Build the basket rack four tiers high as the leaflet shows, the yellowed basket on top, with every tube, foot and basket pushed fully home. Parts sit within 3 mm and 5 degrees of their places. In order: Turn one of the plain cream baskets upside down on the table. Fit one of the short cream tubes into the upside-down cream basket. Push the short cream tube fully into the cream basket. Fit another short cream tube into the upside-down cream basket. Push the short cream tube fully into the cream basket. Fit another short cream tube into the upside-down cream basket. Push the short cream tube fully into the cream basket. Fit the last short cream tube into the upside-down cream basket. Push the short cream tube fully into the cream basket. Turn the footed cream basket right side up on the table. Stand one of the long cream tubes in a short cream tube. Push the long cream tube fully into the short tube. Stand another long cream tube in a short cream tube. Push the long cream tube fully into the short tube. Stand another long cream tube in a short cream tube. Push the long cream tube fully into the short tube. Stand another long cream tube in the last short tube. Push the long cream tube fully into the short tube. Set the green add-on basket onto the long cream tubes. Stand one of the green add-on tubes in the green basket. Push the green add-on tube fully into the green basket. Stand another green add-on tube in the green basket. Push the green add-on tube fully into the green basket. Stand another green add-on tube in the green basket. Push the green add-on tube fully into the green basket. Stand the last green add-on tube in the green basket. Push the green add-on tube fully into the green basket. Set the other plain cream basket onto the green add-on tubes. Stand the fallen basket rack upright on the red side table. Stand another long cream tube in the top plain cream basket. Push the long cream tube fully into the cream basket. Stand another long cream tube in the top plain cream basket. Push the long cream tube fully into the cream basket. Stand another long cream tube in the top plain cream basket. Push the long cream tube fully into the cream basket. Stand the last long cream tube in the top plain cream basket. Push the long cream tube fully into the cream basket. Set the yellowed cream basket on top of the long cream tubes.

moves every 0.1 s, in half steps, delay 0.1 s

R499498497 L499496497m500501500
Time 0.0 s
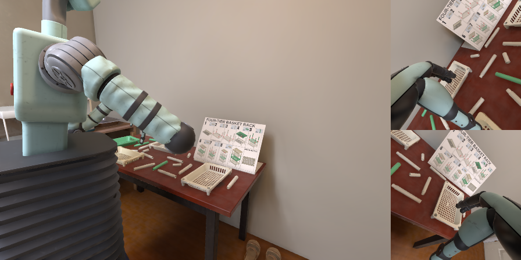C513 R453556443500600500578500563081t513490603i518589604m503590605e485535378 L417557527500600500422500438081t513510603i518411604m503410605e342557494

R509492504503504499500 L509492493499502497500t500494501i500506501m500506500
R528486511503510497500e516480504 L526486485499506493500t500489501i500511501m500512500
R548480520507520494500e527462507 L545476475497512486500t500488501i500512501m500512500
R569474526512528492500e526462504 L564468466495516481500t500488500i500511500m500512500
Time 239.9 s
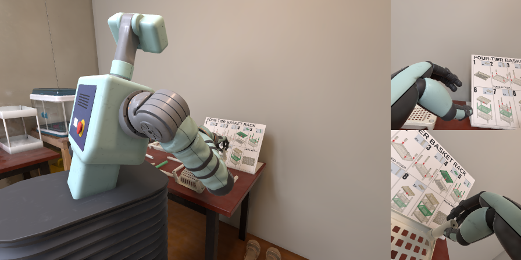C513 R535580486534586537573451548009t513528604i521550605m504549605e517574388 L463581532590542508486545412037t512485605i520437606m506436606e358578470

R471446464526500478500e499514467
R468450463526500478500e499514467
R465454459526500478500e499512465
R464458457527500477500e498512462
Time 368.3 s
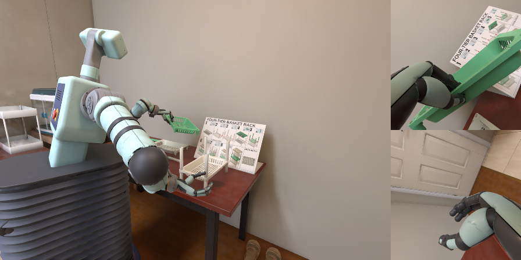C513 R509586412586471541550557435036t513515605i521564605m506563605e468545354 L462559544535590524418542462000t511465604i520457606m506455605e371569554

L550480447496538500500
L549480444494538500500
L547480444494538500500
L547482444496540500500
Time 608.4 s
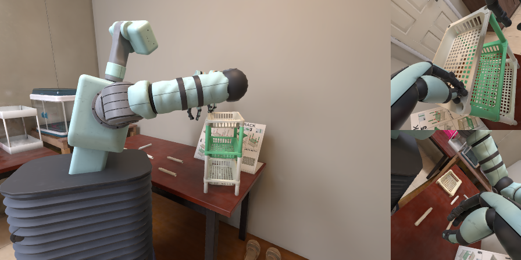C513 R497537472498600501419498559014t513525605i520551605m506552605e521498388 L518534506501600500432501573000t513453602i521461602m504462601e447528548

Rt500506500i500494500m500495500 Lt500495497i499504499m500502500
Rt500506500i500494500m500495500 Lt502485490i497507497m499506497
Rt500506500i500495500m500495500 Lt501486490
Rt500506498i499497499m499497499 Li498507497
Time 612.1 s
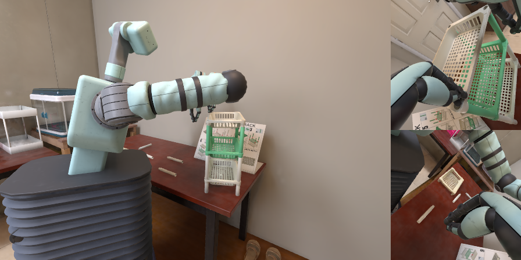C513 R499540472500600499419500559000t513538603i522543605m504541605e521499388 L519534506502600499432502573000t512455601i519464603m504468600e448529548

Lt502500500
R499498497 Lt502498500
L499512497499500502500t502494498i499501499m500497502
R501498498502500501500 L500530496500500504500t502496498i500500499m501496502
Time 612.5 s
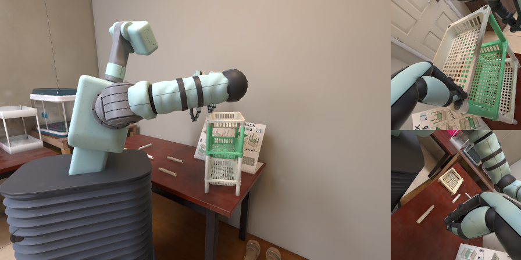C513 R498539472500600500419500559000t513538603i522543605m505541605e521498388 L519534506502600500432502573000t512455601i519464603m504467600e447529548

L498544495502500505500t502499499i500499500m501495503
R503506499 L499550497t503495498i500501499m500497502
R508516501 L504558500t503488495i499503498m500499501
R508498501 L508504501499500502500t504485493i498505497m500501500
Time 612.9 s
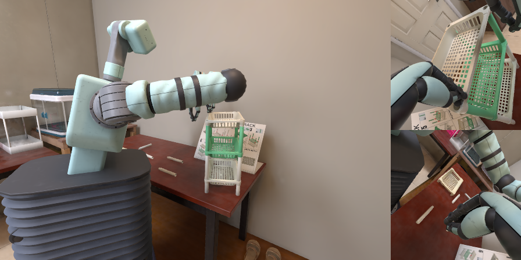C513 R497539472500600501419500559000t513538603i522543605m505541605e521499388 L518534506502600500432501573000t511456601i518464603m504468600e447529548

Ri498498499 Lt504488494i499504498m500499501
Lt504493497i500503499m500498502
R493492497t500501499
Lt502498500i500498501m501496503
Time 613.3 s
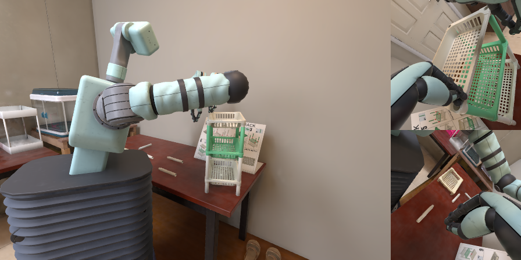C513 R499539472500600500419499559000t513538603i521543605m505541605e521498388 L519534506501600499432501573000t511454601i518466602m504467600e447528549

L496504498t502501501i501497501m501495503
R501512503 L502512501t502502501i501497501m501494503
R506528507 L507526505t501504501i501497501m501493504
R501526507i500498500 L501532507
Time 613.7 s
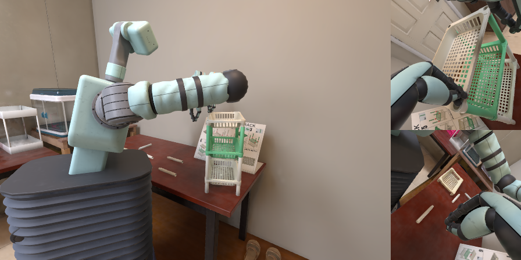C513 R498540472500600500419500559000t513538603i521543605m505541605e521499388 L519534506502600499432502573000t512455601i519464603m504467600e447528549

R492514508 L494532510t502497499i500499500m501496503
R490506502 L491532507t503492497i499502499m500498502
R492502494 L492532499t503491496m500498501
R496500488 L498530490t503493497i499501499
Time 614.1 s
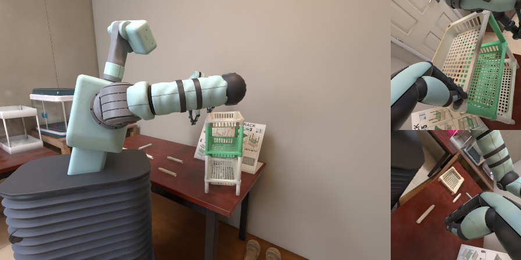C513 R497543473500600501419500559000t514538603i521543606m505541605e521501389 L517534507502600499432502573000t512455601i518464603m504467600e446529549

R504498484 L504530484t503491496i499502499m500498501
R514498486 L511530485t504489495i499503498m500499501
R518498492 L516530487t504488494i499505497m500501500
R517498501 L518528494t505488494i498507496m500502500
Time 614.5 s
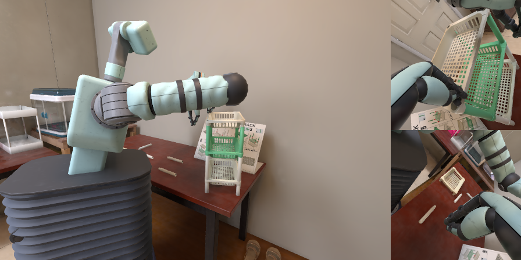C513 R497543470500600501419500559000t513538603i521543606m505541605e522501386 L518534505502600499432502573000t511452599i518463604m504467600e446529549

R514498508 L515528506t505488494i499508496
R510500513 L510528513t505487493i500508496m500503499
R501500513i499498499 L505528515t504490495i499507496m500501499
R495500507 L499526508t504490495m500502499
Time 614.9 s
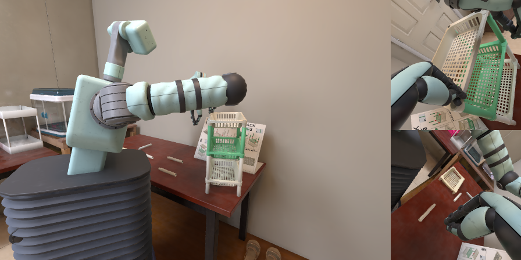C513 R499543472500600501419500559000t513538603i521543606m505541605e521501388 L519535506503600498432503573000t511450598i517463604m504467600e447529548

R494500500 L496526500t504488493i498509495m500503498
R495498496 L496524498t503493497i497505497m500501500
Lt503495498
Lt503491495i497509495m500503499
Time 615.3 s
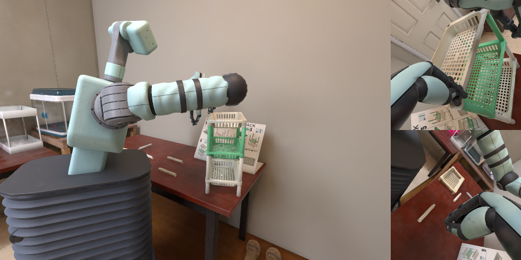C513 R498543472500600501419500559000t514538603i521543606m505541605e522501388 L519535506503600499432503573000t512446596i518463603m504468599e446529549

L503522497i497508496
R502500496
hold
R504504500
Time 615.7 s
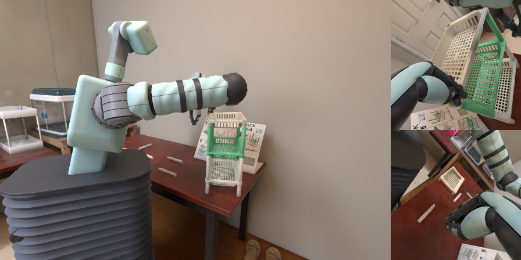C513 R498543472500600501419500559000t514538603i521543606m505541605e522501388 L518535506503600498432503573000t512445596i519464603m504468600e446530549

R507520505 L506526502
R506532507 L506532507
R498520506 L501532507
R491506505 L496530505t503495498
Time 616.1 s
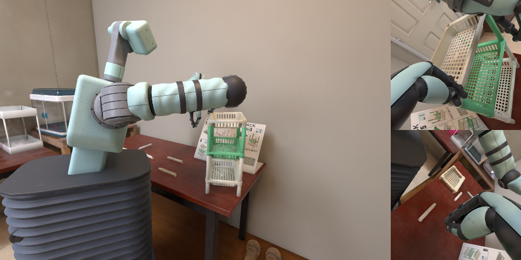C513 R498547473500600500419500559000t514538603i521543606m505541605e522503389 L518536507503600498432504573000t513443594i519464603m504468599e446530549

R491500496 L493528497
R494500489 L493528491e498518495
R500500485 L498528484
R507498483 L506526481
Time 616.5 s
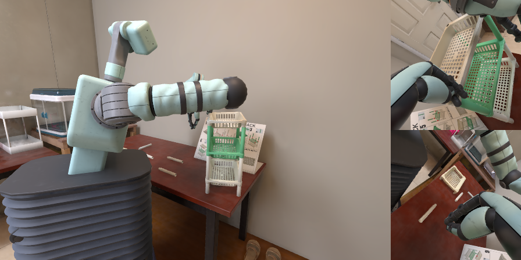C513 R496548472500600500419500559000t514538603i521543606m505541605e522503388 L517536507503600498432504573000t512442593i519464603m504469599e445531549

R514498486 L513526484
R519498495 L519526491
R517500505 L519526501
R512500512 L514526512
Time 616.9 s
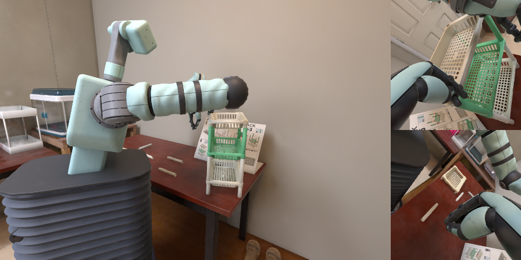C513 R498548470500600501419500559000t514538603i521543606m505541605e522503386 L519536504503600498432504573000t512441593i519464603m504469599e447531548

R505500515 L507528516505500504500
R497500512 L500528515
R494500504 L497526507
R493500495 L496526498t502498500
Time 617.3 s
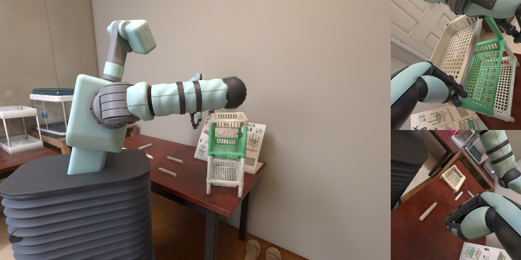C513 R499548472500600500419500559000t514538603i521543606m505541605e522504389 L519536506504600498432504573000t513441593i519463603m504469599e447531548

hold
Rm500499500
hold
hold
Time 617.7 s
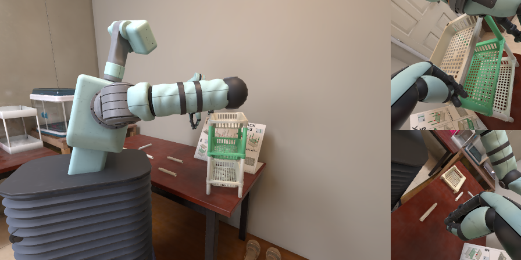C513 R498548472500600501419500559000t514538603i521543606m505540605e522503388 L519536505503600498432504573000t513440592i519463603m504469598e446531548

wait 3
R501500503
hold
hold
R502488501 L500512504
R502474501 L501500503
R504464500 L504486500
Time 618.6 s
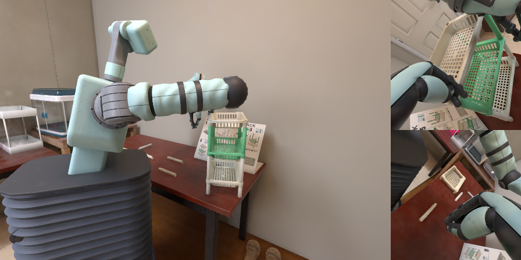C513 R498546472500600501419500559000t514538603i521543606m505540605e522503388 L519536506503600499432503573000t513441593i519463603m504469599e446531548

R510462491 L512478492
R535468473 L535490473t502499500i497506497m500499501
R559476457 L560510455502500501500t502501501i498505498m500498502
R564488455 L565526453504500502500
